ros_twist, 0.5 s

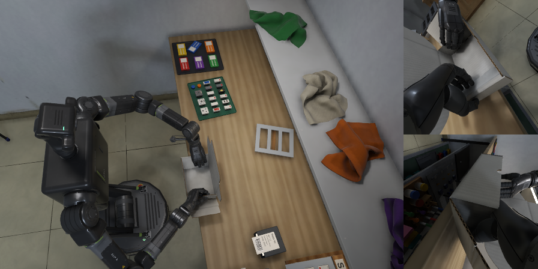R 492 -117 831, 83 2 -56, -2 100 0, 0, tips 13 41 124, 21 54 125, 3 53 125, -13 52 122, -28 50 110. L 482 96 858, 15 16 -98, -4 99 15, 30, tips 15 -26 123, 21 -71 125, 4 -72 124, -13 -74 122, -27 -76 110. Base. Camera 363 -472 2234, 11 46 -88, 98 -17 3

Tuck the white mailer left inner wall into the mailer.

right_twist: {linear: {x: 0.000, y: 0.000, z: 0.000}, angular: {x: 0.00, y: 0.00, z: 0.00}}
right_gripper: {position: 0.000}
right_thumb: {thumb_x: 0.000, thumb_y: 0.000, thumb_z: 0.000}
right_index: {index_x: 0.000, index_y: 0.000, index_z: 0.000}
right_middle: {middle_x: 0.000, middle_y: 0.000, middle_z: 0.000}
right_ring: {ring_x: 0.000, ring_y: 0.000, ring_z: 0.000}
right_little: {little_x: 0.000, little_y: 0.000, little_z: 0.000}
left_twist: {linear: {x: 0.007, y: 0.006, z: -0.051}, angular: {x: 0.10, y: 0.00, z: 0.02}}
left_gripper: {position: 0.001}
left_thumb: {thumb_x: 0.000, thumb_y: -0.029, thumb_z: -0.009}
left_index: {index_x: 0.000, index_y: 0.021, index_z: -0.004}
left_middle: {middle_x: 0.000, middle_y: 0.018, middle_z: -0.002}
left_ring: {ring_x: 0.000, ring_y: 0.017, ring_z: 0.000}
left_little: {little_x: 0.000, little_y: 0.017, little_z: 0.000}
cmd_vel: {linear: {x: 0.000, y: 0.000}, angular: {z: 0.000}}
